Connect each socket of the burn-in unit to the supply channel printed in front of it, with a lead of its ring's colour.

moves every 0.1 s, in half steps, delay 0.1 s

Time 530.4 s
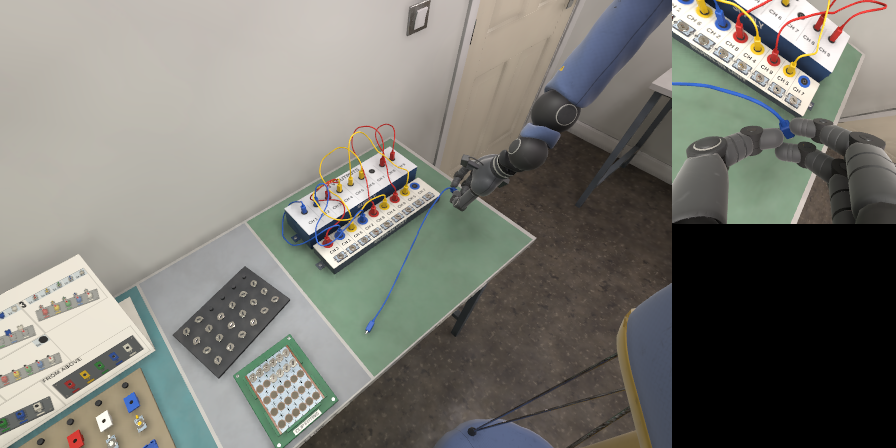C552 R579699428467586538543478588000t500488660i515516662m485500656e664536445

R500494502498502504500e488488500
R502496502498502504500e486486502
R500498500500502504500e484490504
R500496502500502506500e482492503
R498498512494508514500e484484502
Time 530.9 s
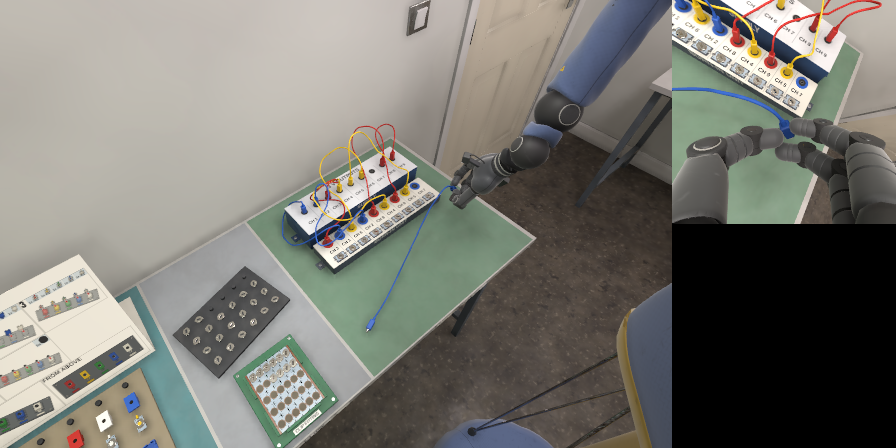C552 R579699429465586538545480587000t500488660i515516662m485500656e660533446

R497498528487514524500e494484498
R497498534485514530500t500510494e500492498
R497498536485516532500t500513492i500481489m500497498
R495506544479520541500t500515490i500479488m500495497
R492514552473522547500t500517488i500477486m500493496
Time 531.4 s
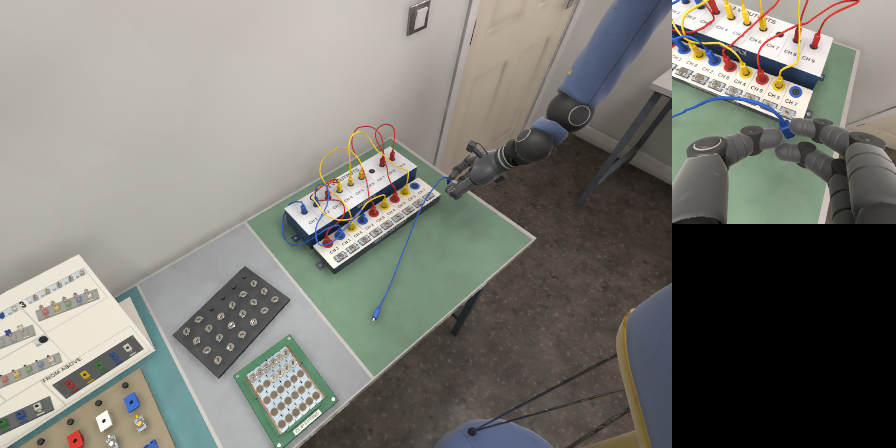C552 R577699436451580534557500582000t500488660i515516662m485500656e658531446

R486528552477518539500t500519486i500476485m500492495
R479544541485510524500t500521485i500474484m500491494
R479544525492504512500
R482536511
R490520502
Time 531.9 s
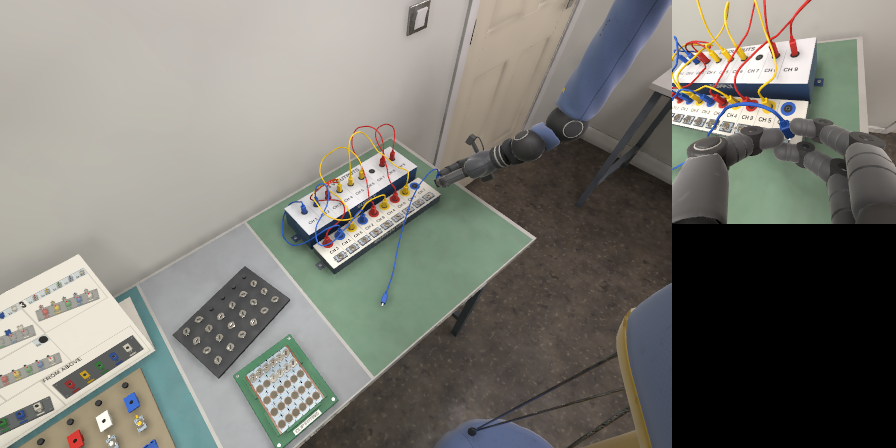C552 R572708448433570527562532571000t500488660i515516662m485499656e656543448

Rt500519487i500475485m500493495
Rt500515490i500478487m500496497
Rt500512492i500481489m500498498
Rt500510493i500482490m500499499
hold
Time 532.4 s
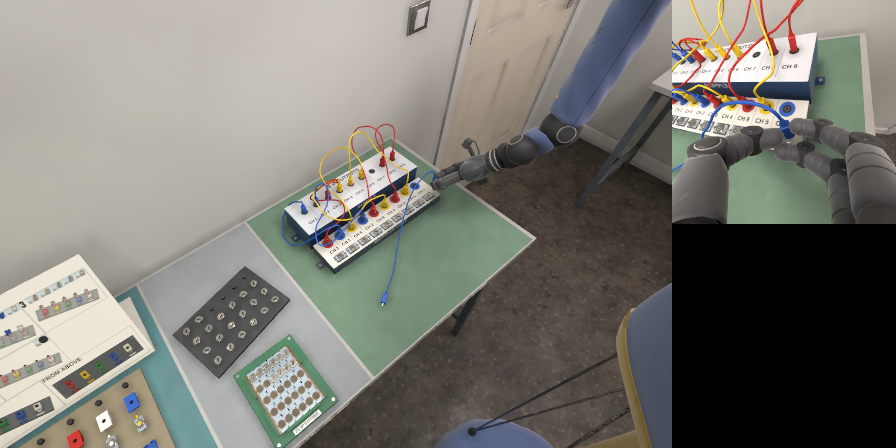C552 R570711449433569527562532571000t500488660i515516662m485499657e655546448

hold
R484496506
R468496517
R459498523
R453500523
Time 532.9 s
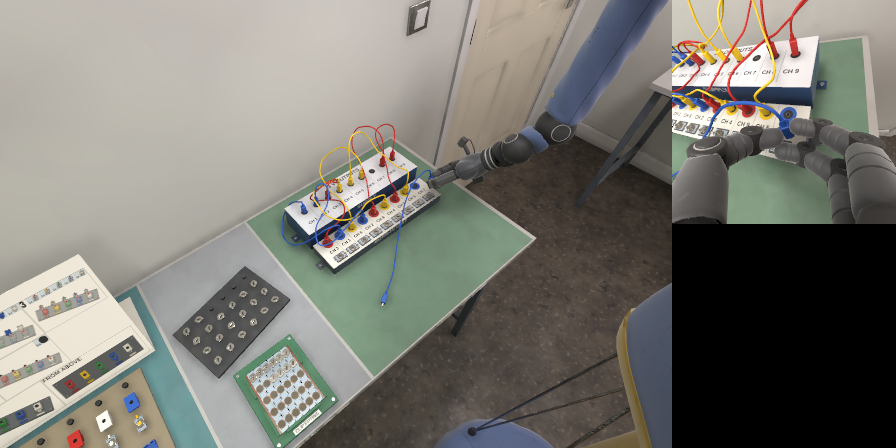C552 R567711451433569527562532571000t500488660i515515662m485500657e655547449

R459506521
R466512517498502502500
R480516509
R488514502500500500500
R496506500
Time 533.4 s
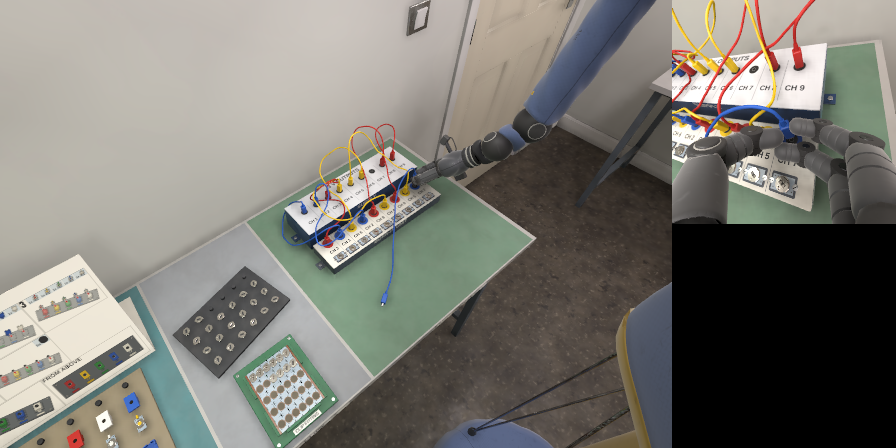C552 R556714457433569527563533571000t500488660i515515662m485500657e654552449

hold
hold
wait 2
R502498498
R502500498
hold
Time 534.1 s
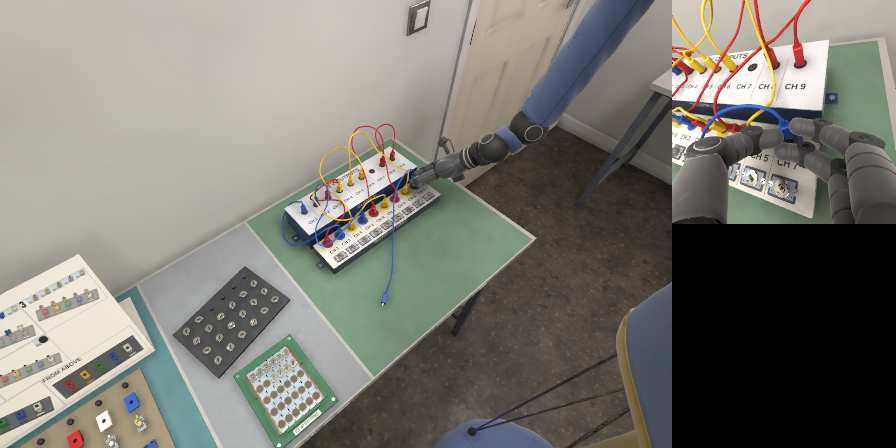C552 R556715457433569527563533571000t500488660i515515662m485500657e653553449

R502500498
R502500496
hold
R504498496
R504500496
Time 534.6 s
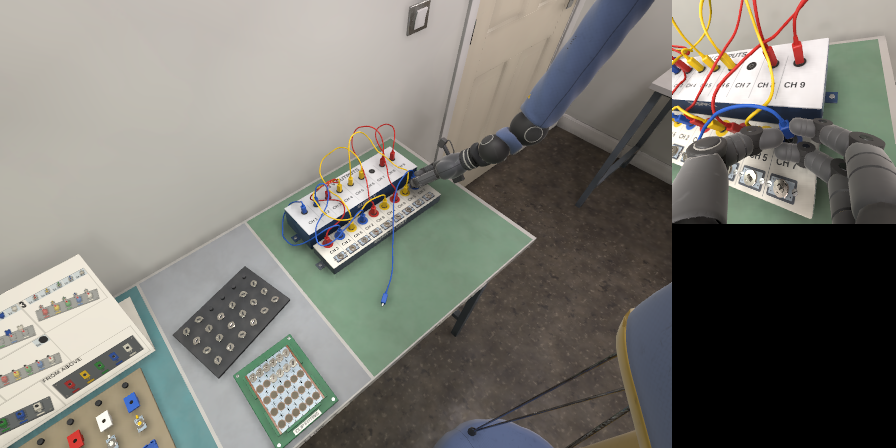C552 R556716457433569527563533571000t500488660i515515662m485500657e653554449

R504500496t500512493i500482490
R504498496t500514491i500480488m500497497
R504498496i500481489m500497498
R506498496502500496500t500511493i500483490m500499499
R506498496502500494500
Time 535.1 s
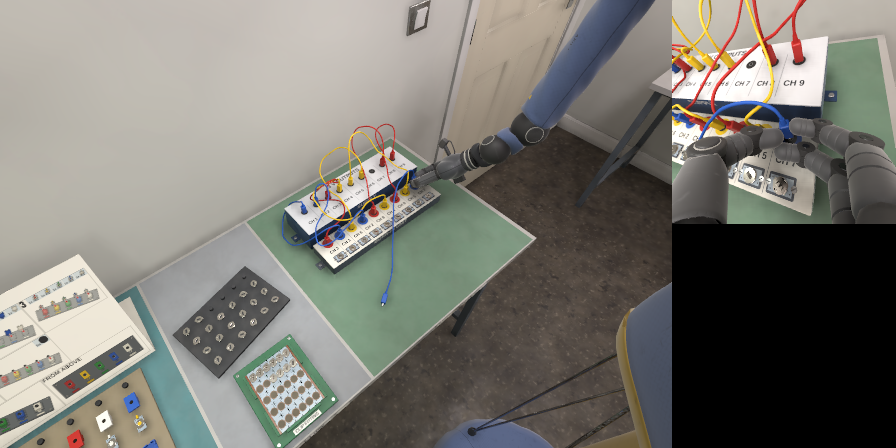C552 R557716457433569527563533571000t500488660i515515662m485500656e653554449

R506498496502500496500
R506498494502500496500t500512493i500482490m500498499
R506498494502500494500t500514491i500480489m500496498
R506498496502500496500t500516490i500479488m500495497
Rt500518488i500477486m500493496
